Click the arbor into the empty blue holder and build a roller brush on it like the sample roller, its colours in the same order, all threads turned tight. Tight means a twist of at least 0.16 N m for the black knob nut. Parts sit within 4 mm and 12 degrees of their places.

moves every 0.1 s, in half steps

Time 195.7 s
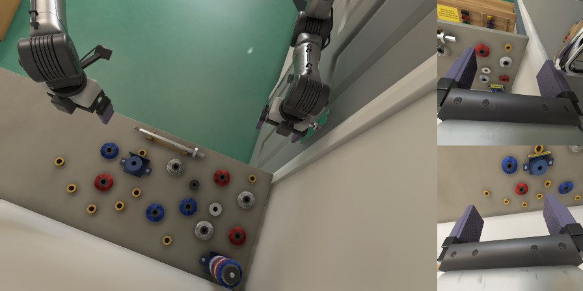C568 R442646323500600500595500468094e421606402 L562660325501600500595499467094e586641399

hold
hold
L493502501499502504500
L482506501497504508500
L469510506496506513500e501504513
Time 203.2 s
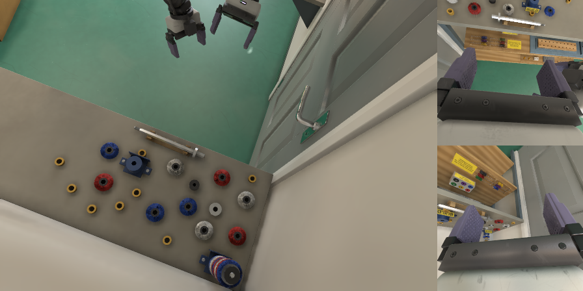C568 R497676401522593472579500561094e414630451 L525647388467554423408500540094e590617487

B547499519
B554499521
B560497524
B565495526
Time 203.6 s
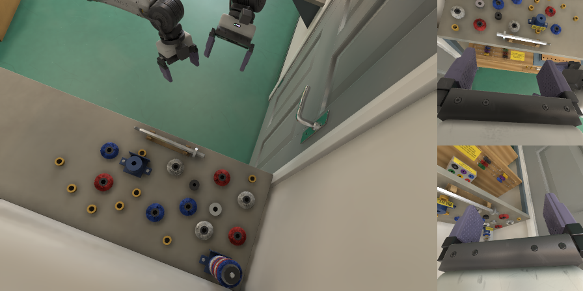C568 R492676375524593473575500566094e407630423 L521646363472554421406500533094e581617470

B568494527
B569493527
B569492528
B566491527
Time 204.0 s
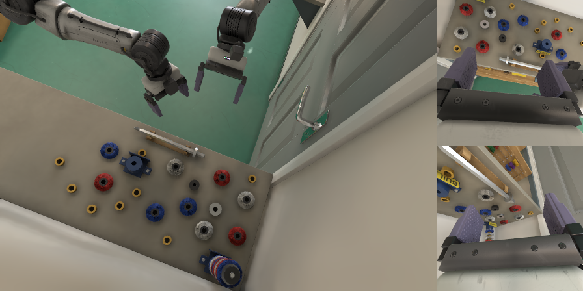C568 R487676345526593475569500572094e398630387 L516646336479554419403500525094e567617448

B562490525
B556489523
B550490521
B541491517
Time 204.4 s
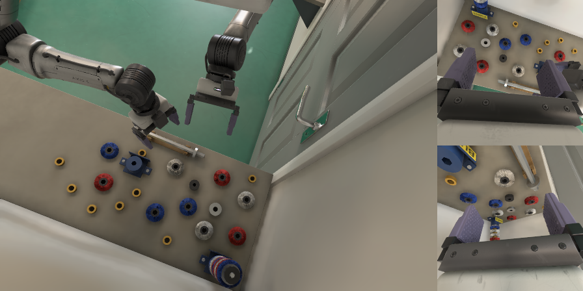C568 R482676321527593477564500577094e391630356 L512646314484554418402500519094e556617428

B532492513
B522494509
B512497505
hold
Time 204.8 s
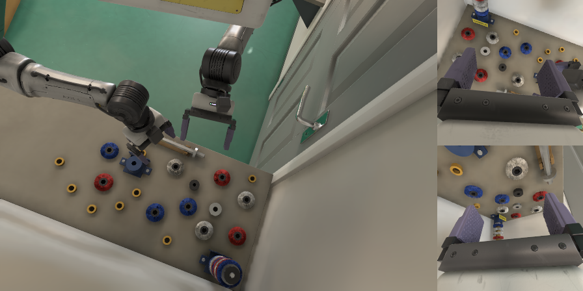C568 R480676313528593477563500578094e388630342 L511646306486554417401500517094e551617420

hold
hold
hold
hold
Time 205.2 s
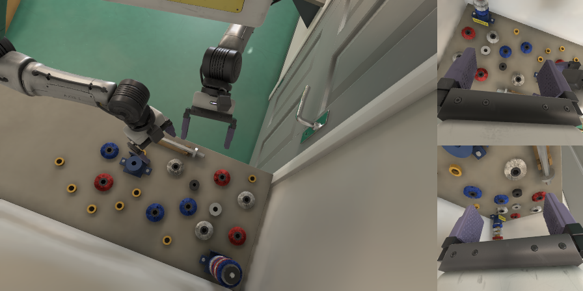C568 R481676314528593478563500578094e388630343 L511646307486554417401500517094e551617420

hold
hold
R499502501501504501460
R494506503503510503460
R492514506504520504460
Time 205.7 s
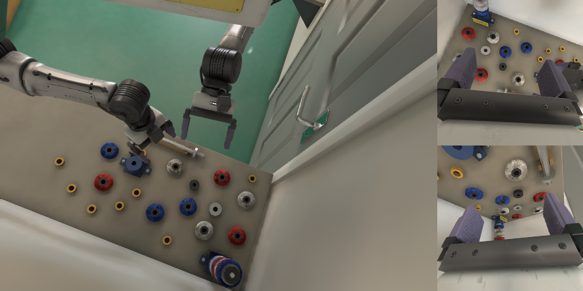C568 R480677314526594478565500576094e388630343 L511646307486554417401500517094e551617420

R487520507506528506500
R486522508507532507500
R486522508507534507460
R484524510507536507464
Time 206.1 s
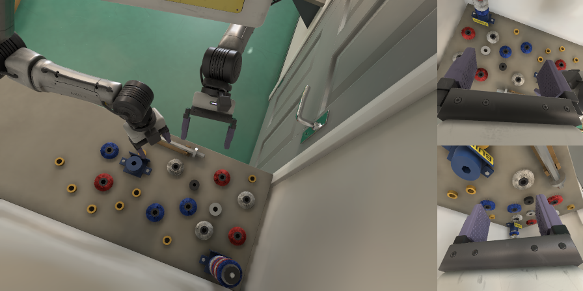C568 R477681315517596477580500560067e391633349 L511646307486554417401500517094e551617420

R484524510508536506500
R483524508510534504500
R484522507510534504500
R484522507510536504500
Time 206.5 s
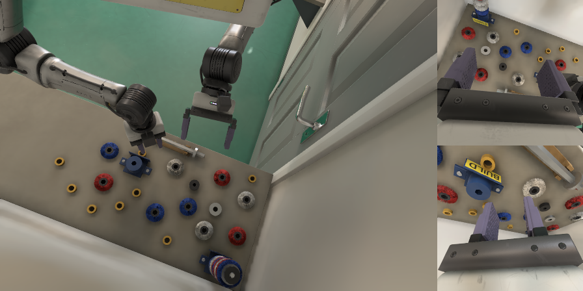C568 R474686317508598481593500537040e394635355 L511646307486554417401500517094e551617420

R486524508510536504500e513506518
R486524508510534504500e511506517
R484524507510534501500e510506518
R486522506510536501500
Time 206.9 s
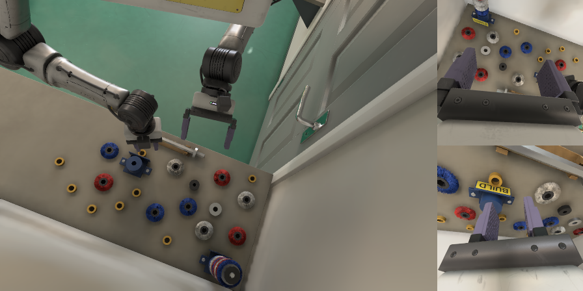C568 R471691319502599487599500512040e396636359 L511646307486554417401500517094e551617420

R484522507510536501500
R487524507511534500500
R487524507510534499500
R486522506510534499500
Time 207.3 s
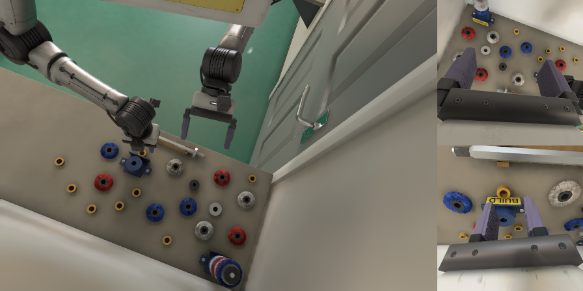C568 R468696320499600495599500486040e399638364 L511646307486554417401500517094e551617420

R486520506508530497500
R490516504507522499500
R494510503504514499500
R499504501501508499500
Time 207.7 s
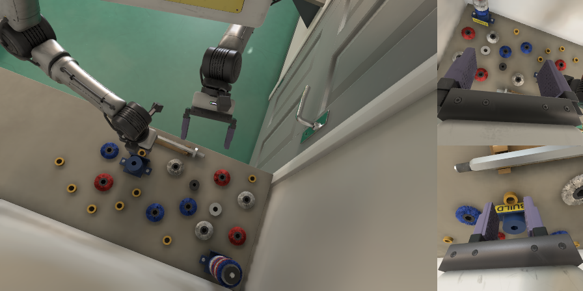C568 R466700321500600500595500470040e400638367 L511646307486554417401500517094e551617420

hold
hold
hold
R499504499
R499510499
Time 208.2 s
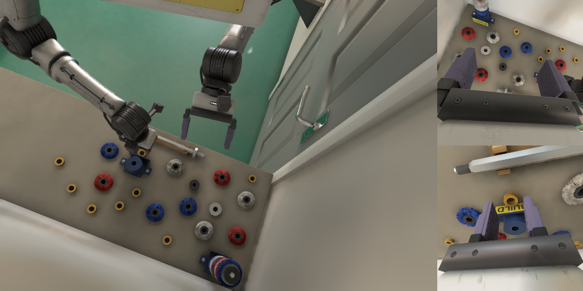C568 R466700321500600500595500467040e400638367 L511646307486554417401500517094e551617420

R499518499
R500528497
R499534499
R500534500500500500497
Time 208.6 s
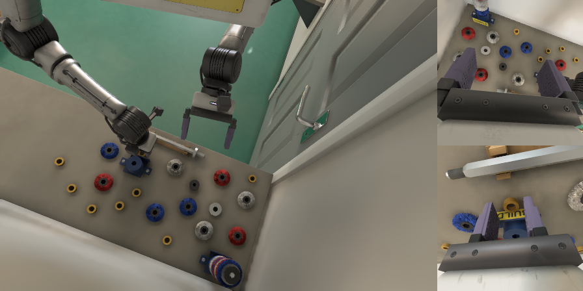C568 R465706321500600500595500467040e401638367 L511646307486554417401500517094e551617420

R500530500e506502492
R500524500
R499516499500500500497
R500508500
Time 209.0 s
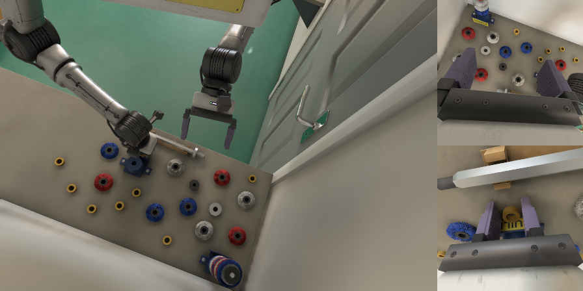C568 R465711321500600500595500467034e402639366 L511646307486554417401500517094e551617420

R500502500500500500497
R500500500
R500500500500498500497
hold
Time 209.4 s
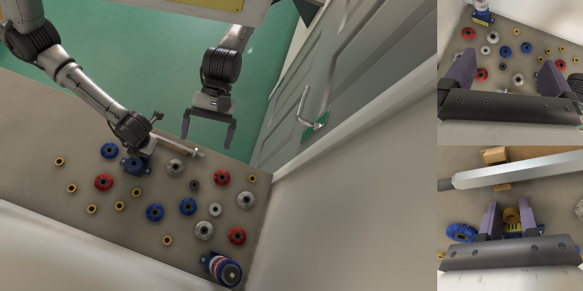C568 R465711321500600500595500468028e402639366 L511646307486554417401500517094e551617420

R500500500500500500497
hold
R500500500500500500497
hold
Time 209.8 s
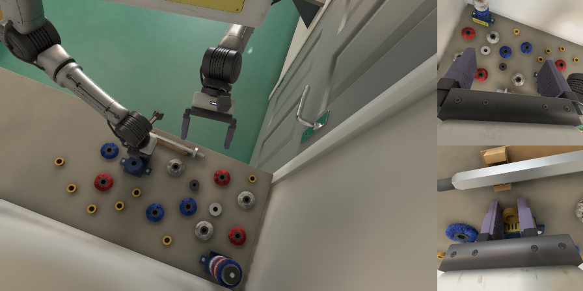C568 R465711321500600500595500468024e402639366 L511646307486554417401500517094e551617420

hold
R500492500
R500484503
R501470504
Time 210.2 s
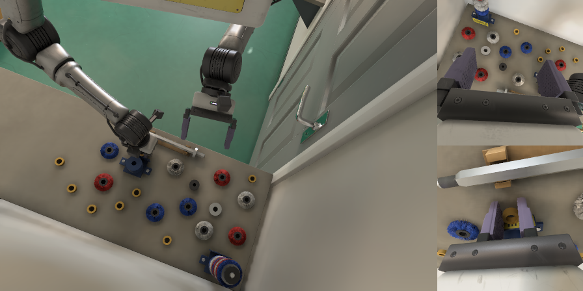C568 R465709321500600500595500468024e402639366 L511646307486554417401500517094e551617420

R500460506
R496456507500496500500
R492460511501490501500
R482470516501478501500
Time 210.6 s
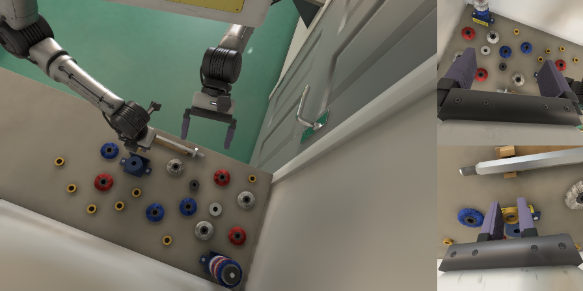C568 R464700323500600500596500473024e399637368 L511646307486554417401500517094e551617420

R472482520500470500500
R465492521500464500500
R465500524500462500500
R466506523500462500500
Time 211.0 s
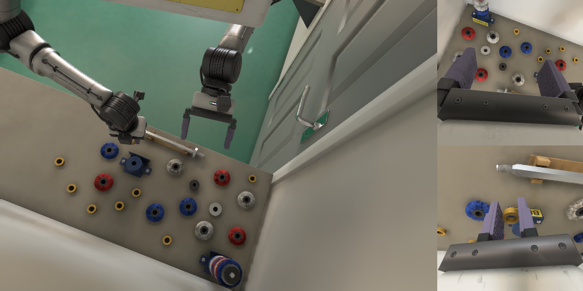C568 R458699327500600500600500496024e390633367 L511646307486554417401500517094e551617420

R466512523500462500500e458474489
R465516521500462500500
R466518520500462500500
R470522518500462500500
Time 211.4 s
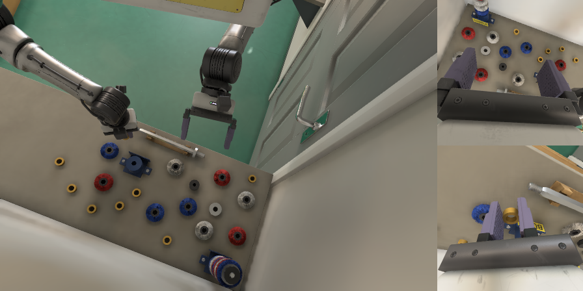C568 R450702332500600500596500527024e382627365 L511646307486554417401500517094e551617420

R473526516500464500500
R480530511500474500500
R486534508500482500500
R494530506
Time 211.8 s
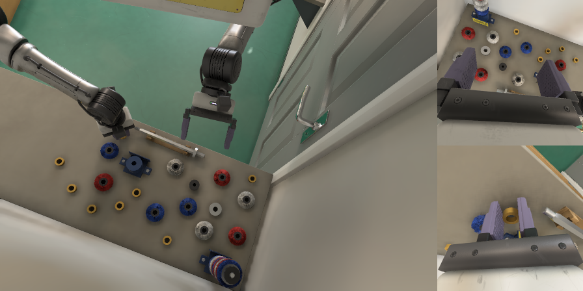C568 R446709335500600500590500544024e379626364 L511646307486554417401500517094e551617420

R497522500500498500519
R500512500
R501506499
hold
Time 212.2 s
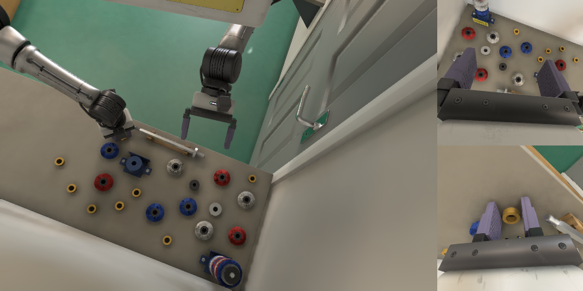C568 R446711335500600500590500544033e380626364 L511646307486554417401500517094e551617420

R500500500
hold
hold
hold
R500492500 L506494497
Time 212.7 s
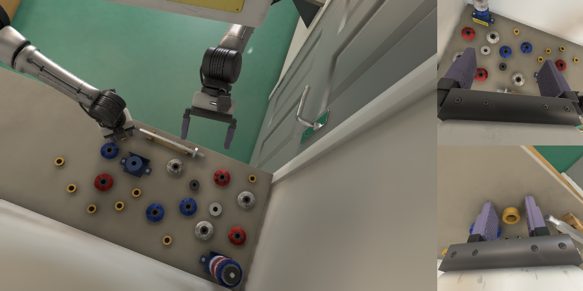C568 R446711335500600500590500544043e380626364 L511646307486554417401500517094e551617420

R500480500500498500500 L508488494
R504462499499494499500 L513484490
R508448497494490497500 L514482489
R518440496489482494500 L514482489
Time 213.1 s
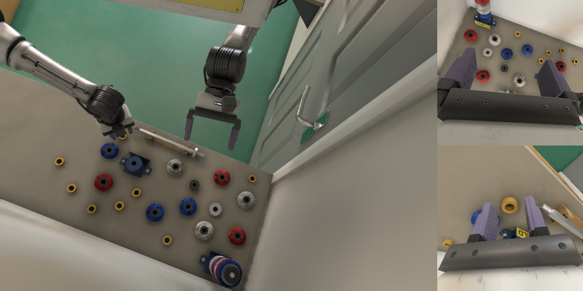C568 R447705335501600499588500547043e377624364 L513644306486554417401500517094e553618418

R531440494486474492500 L513486493
R548452492486470489500e499500484 L507492496
R562466489484470487500e511512480
R571480486483468486500
